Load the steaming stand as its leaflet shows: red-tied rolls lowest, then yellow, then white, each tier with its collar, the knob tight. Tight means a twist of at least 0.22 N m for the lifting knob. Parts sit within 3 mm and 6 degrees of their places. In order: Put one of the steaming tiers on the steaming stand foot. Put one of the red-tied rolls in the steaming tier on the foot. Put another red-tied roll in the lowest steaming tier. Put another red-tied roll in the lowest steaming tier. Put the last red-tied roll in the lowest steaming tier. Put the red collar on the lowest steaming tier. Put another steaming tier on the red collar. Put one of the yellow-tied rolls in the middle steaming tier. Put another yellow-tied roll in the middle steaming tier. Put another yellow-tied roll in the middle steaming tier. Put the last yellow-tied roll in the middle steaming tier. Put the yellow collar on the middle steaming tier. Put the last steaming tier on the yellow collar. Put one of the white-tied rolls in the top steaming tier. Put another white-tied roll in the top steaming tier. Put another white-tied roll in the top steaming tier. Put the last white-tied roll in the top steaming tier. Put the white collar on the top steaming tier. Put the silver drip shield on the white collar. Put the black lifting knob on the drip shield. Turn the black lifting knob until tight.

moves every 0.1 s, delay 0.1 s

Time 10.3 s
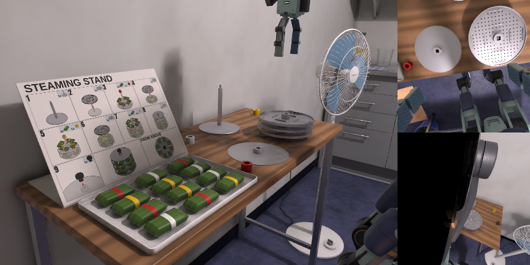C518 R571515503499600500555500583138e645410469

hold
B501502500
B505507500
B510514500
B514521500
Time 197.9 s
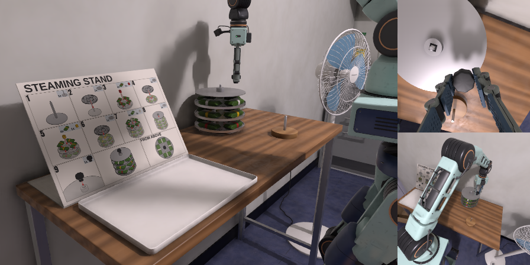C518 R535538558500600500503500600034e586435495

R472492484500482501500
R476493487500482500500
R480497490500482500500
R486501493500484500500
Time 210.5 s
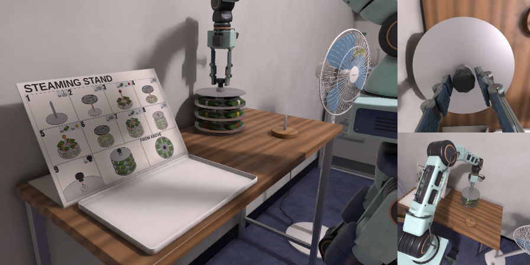C518 R522542551499600501593501464043e570439484

R501500500500448500500
R501500500500448500500
R500500500499449500500
R500500500499449500500
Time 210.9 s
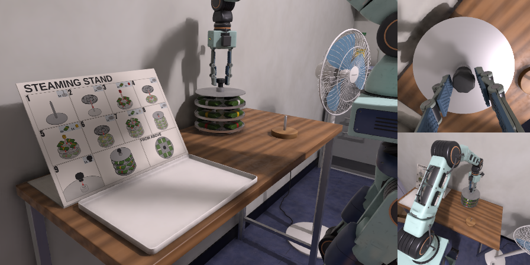C518 R522542551499600501587500549043e575438489

R500500501500448500500
R500500501500448500500
R500500500500448500500
R500500500500449500500
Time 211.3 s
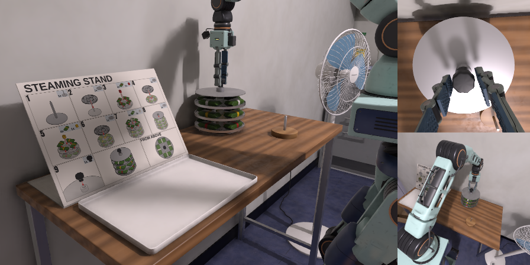C518 R522542551499600500537500593043e578438492

R500500500500449500500
R500500501500448500500
R500500501500448500500
R500500500500448500500
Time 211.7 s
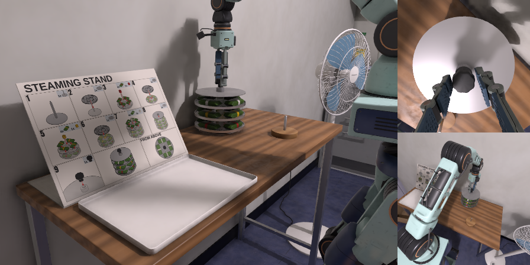C518 R522542552499600501452499588043e583438497

R500500500500449500500
R500501500500448500500
R500501500499448500500
R500500500499449500500
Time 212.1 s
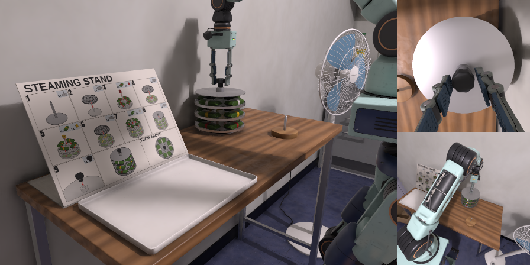C518 R522542551499600501404499529043e587440501

R500500500500457500500
R500500500500470500486
R500500499500495500500
R500500500500520500500
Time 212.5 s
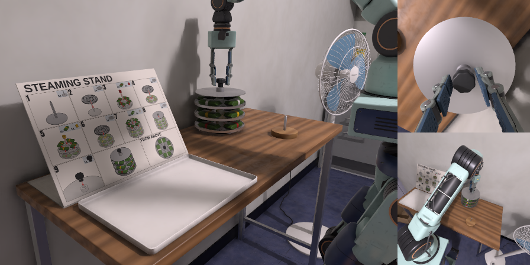C518 R522541551499600500403500475038e589440503

R501500500500538500500
R501500500500548500500
R500500500500551500493
R500500500501552500504
